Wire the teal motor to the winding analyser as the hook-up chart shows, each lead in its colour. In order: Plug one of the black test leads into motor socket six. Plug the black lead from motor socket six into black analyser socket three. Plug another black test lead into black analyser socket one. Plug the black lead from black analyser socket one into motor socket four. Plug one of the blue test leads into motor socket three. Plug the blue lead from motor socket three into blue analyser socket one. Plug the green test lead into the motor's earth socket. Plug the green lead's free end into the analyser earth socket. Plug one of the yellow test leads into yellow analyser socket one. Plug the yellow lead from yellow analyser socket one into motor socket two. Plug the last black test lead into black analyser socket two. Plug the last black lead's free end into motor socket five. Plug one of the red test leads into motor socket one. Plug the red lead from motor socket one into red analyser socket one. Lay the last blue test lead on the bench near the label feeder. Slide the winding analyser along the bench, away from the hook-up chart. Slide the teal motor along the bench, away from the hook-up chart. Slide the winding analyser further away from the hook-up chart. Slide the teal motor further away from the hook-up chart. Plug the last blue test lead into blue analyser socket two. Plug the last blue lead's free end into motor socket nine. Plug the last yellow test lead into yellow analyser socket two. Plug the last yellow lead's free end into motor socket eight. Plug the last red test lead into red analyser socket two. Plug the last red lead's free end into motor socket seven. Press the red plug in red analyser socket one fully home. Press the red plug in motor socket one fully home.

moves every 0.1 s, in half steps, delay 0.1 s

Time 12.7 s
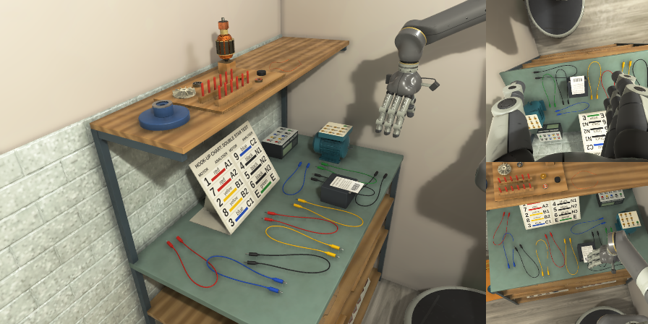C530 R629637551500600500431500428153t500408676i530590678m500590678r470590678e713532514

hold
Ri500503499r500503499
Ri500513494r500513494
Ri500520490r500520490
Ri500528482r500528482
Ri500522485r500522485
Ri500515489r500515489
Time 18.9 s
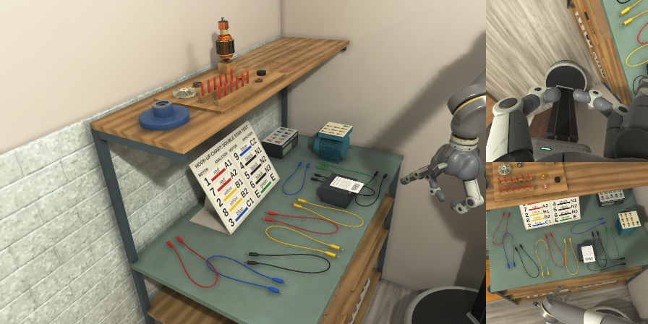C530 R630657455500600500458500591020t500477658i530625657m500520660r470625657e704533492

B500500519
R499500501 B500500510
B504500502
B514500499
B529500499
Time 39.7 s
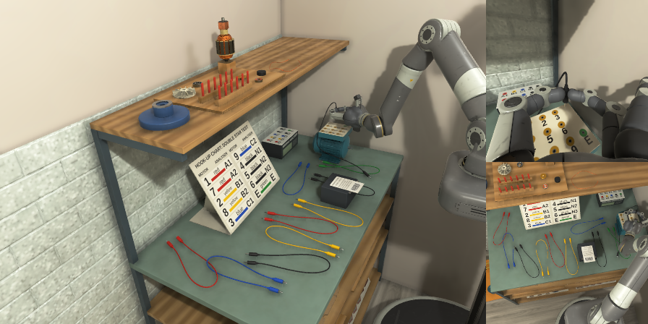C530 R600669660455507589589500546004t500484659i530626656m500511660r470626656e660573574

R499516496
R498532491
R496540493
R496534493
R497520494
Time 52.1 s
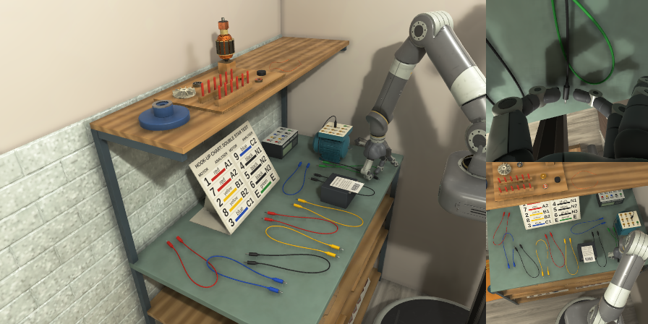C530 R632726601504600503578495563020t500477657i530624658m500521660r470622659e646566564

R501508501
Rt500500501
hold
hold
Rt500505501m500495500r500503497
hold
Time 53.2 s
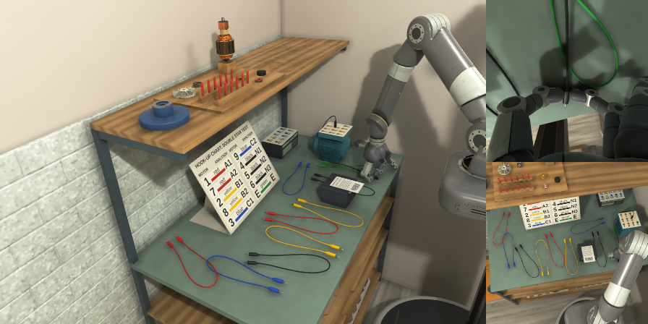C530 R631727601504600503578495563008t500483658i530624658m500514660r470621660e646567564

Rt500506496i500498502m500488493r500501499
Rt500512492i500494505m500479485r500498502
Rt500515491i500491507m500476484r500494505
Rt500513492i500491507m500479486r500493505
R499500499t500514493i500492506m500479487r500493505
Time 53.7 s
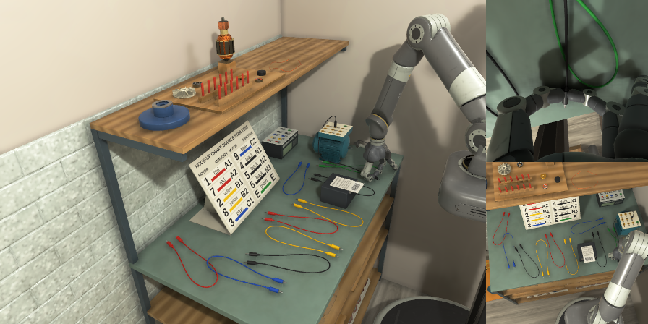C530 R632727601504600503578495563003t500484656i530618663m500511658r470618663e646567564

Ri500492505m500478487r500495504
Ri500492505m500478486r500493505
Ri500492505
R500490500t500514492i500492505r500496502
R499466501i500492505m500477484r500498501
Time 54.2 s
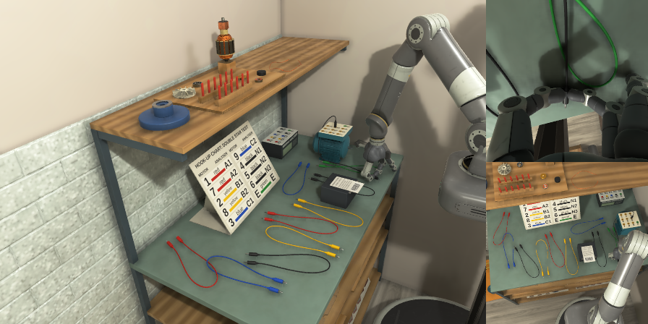C530 R632727601505600504578494563003t500485657i530609669m500511659r470610669e645566563

R497436506t500514491i500493504r500498501
R495408513i500495502m500476483r500495503
R495392518
R494388520i500497501r500495503e542446448
R492390521497498500500i500496502r500497502
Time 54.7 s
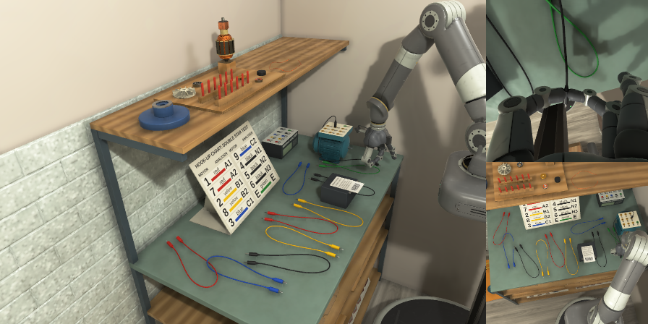C530 R630704604504600504578494563003t500485657i530599674m500511659r470603673e654552551

R493388522496498501500
R489388521496496504500
R487388518497494506500r500500499
R488388514497492506500
R487388509495490507500
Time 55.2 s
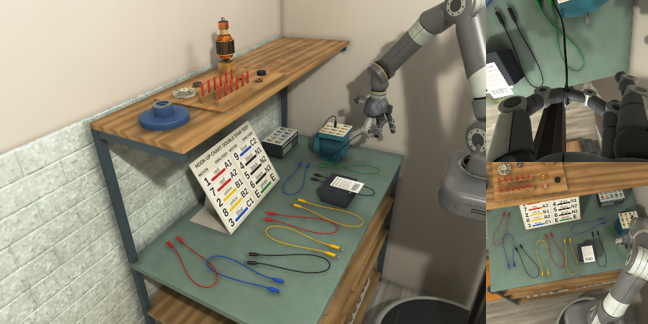C530 R628673609501600502576498566003t500485657i530595676m500511659r470601674e663542537

R483390499497490511500r500496502
R481394485496490517500r500494503
R472410463499490523500
R460440442504494528500
R447480440511500530500
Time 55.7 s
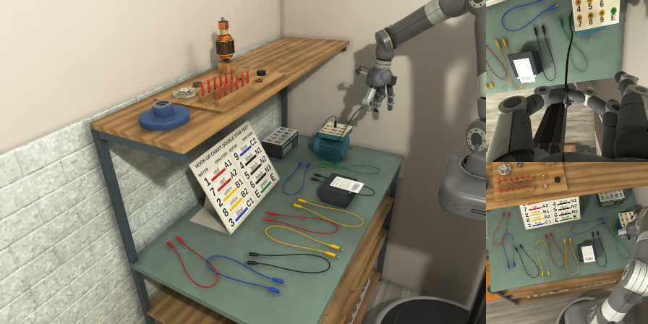C530 R623647606488599501569508572003t500485657i530595676m500511659r470596676e668536524

R438514462517506530500
R435536494520510528500
R435544524524514524500
R434544544525516521500
R432542559525516518500
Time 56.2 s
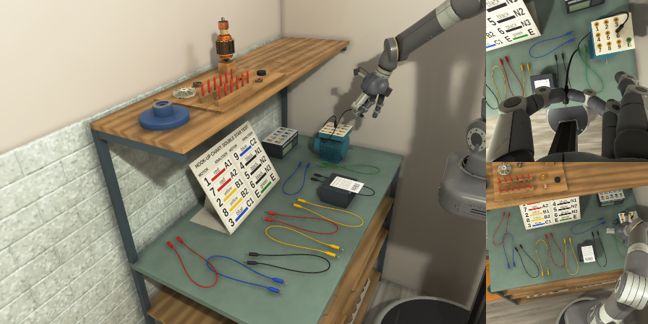C530 R606651600464591518570514570003t500485657i530595676m500511659r470595676e670534514

R433540572525516515500
R434538579523514514500
R436534584522514512500
R437532585522514512500
R437530588522512512500
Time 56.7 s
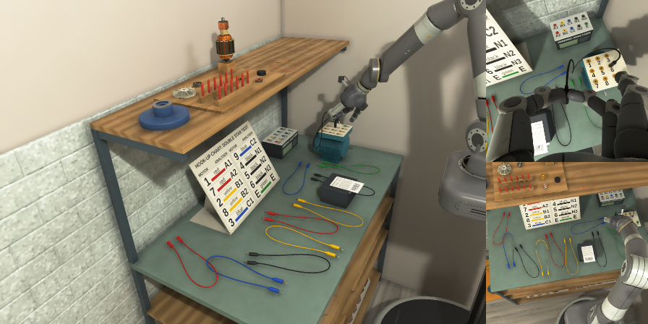C530 R586662622456579543578510562003t500485657i530595676m500511659r470595676e660542537

R437528591524512511500
R438528592522512509500e463556578
R440528591521512511500e457562572
R442528594521510511500e459568568
R445528594521510508500e458574566
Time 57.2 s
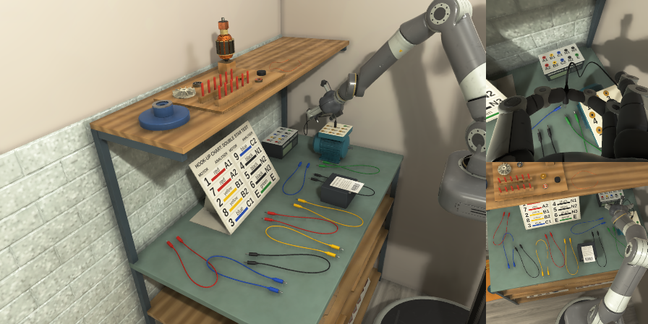C530 R569669647455565561583506555003t500485657i530595676m500511659r470595676e650558557

R445530594521512508500e455578560
R441530592521510508500
R442530591521510508500
R447528593522510509500
R448528591522510509500
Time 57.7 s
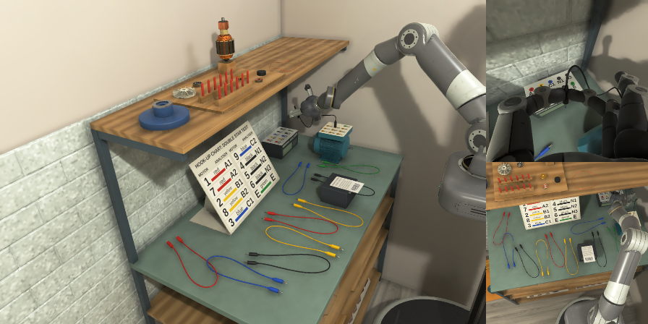C530 R553677673457550576588503548003t500485657i530595676m500511659r470595676e636581571

R451530589522510507500
R453530579522510507500
R460528569521508508500
R469526555517506506500
R481522539513504505500
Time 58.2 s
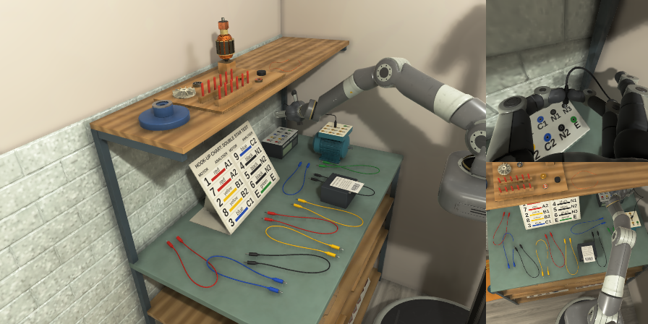C530 R541683694461534586591501541003t500485657i530595676m500511659r470595676e626605576

R488516522508504503500
hold
Rt500516491m500474483r500499500
hold
R501500501
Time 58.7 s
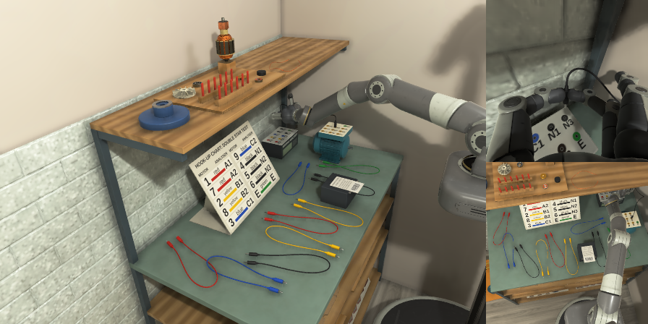C530 R538686700463528589592500539003t500485657i530595676m500511660r470594676e622617576

hold
R500508500
R499524501
R497536503
R497540503
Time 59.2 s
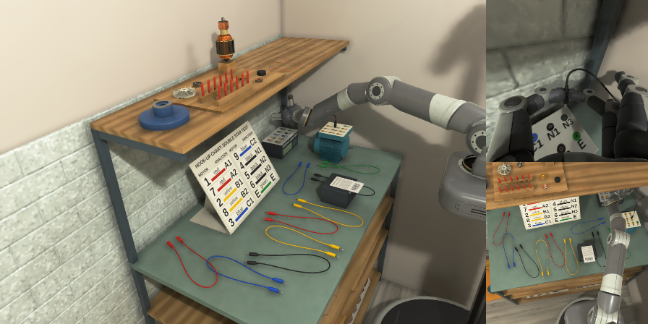C530 R538688700463528589592500539003t500485657i530595676m500511660r470594676e622620576

R499530501
R500516500
hold
hold
hold
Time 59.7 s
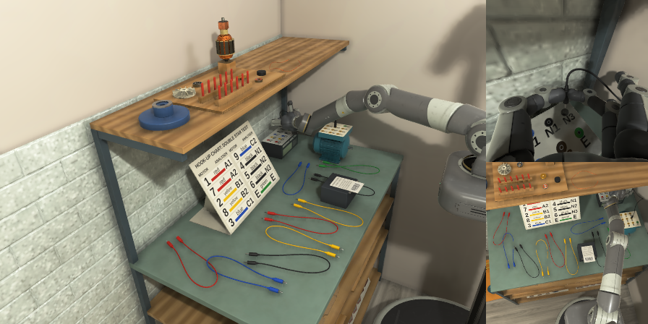C530 R538695701463528589592500539003t500485657i530595676m500511660r470594676e621626576

hold
hold
R500508494
R502516490
R502516496
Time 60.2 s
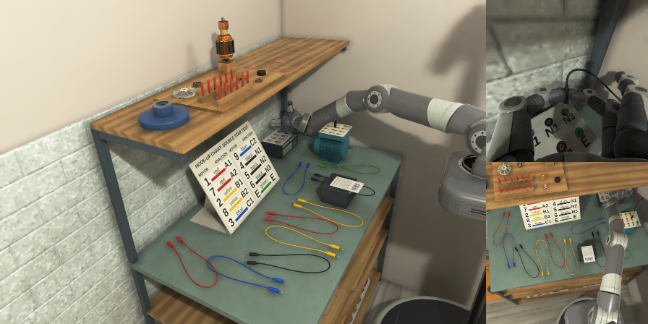C530 R538696700463528589592500539003t500485657i530595676m500511660r470594676e621626576

R500512503
R498510504
R500508503
R499504501
R500502500
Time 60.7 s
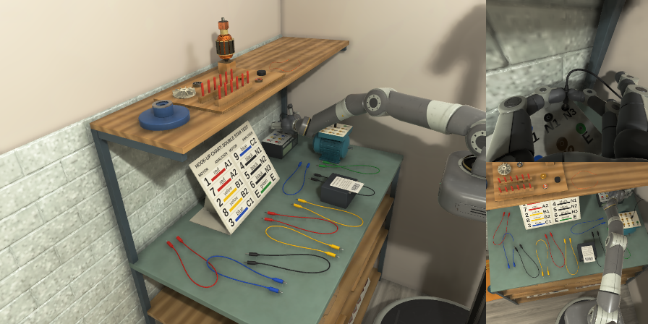C530 R538699700463528589592500539003t500485657i530595676m500511660r470594676e621630576

R501504499
R502504496
R502504493
R502504490
R503504486
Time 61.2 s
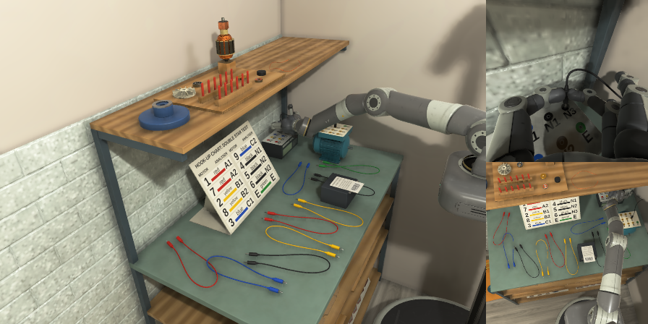C530 R538699700463527589592500538003t500485658i530595676m500511660r470594676e621629576

R504504483
R502506487t500517489m500473480
R502510493
R500514494
R500516494
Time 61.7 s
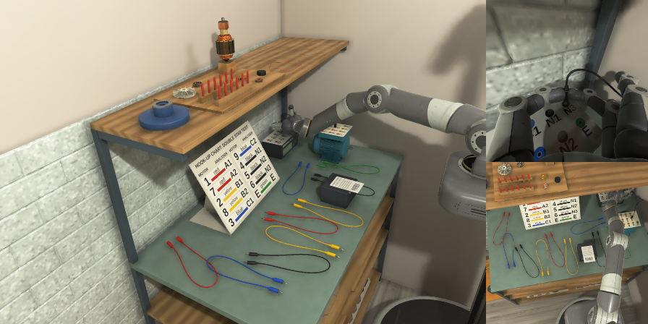C530 R539699698463527589592500538003t500485658i530595676m500511661r470594676e621627576

R502518496
R500518497
hold
hold
R502510496
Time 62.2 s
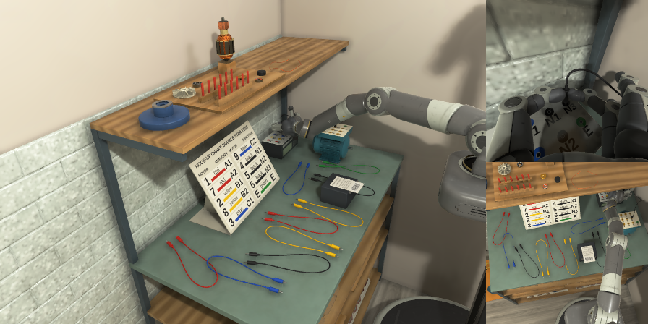C530 R539700698463527589592500539003t500485658i530595676m500511661r470594676e621629576

hold
Rt500513492m500478486
R501504499t500505498m500492496
R500500500t500499500m500501500
R500498500t500498500m500502500
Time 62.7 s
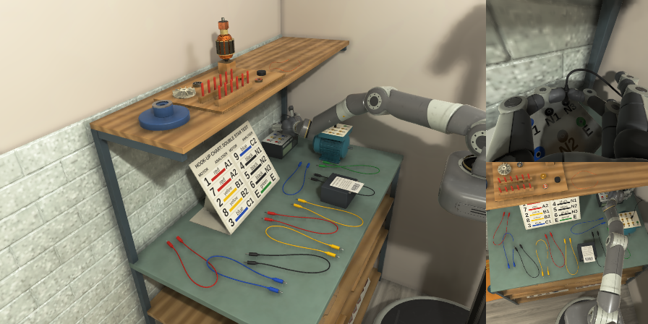C530 R539700698463527589592500539004t500485659i530595676m500511661r470594676e621628576

R499496499t500496500m500504500
R501480499t500495500m500504500
R502464496t500495499i500514492m500506499r500514493
R501472499t500498499i500519489m500504499r500520489
R500492500i500520488m500502499r500522486
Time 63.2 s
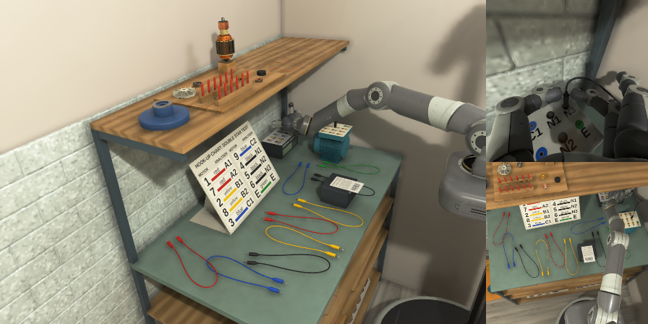C530 R539695698463527589592500539015t500479658i530601673m500517661r470601673e622623576

Rt500501500i500517488r500516489
Ri500512491r500512491
Rm500499500
Ri500504497r500504497
R499500499
Rt500502500i500501499m500497500
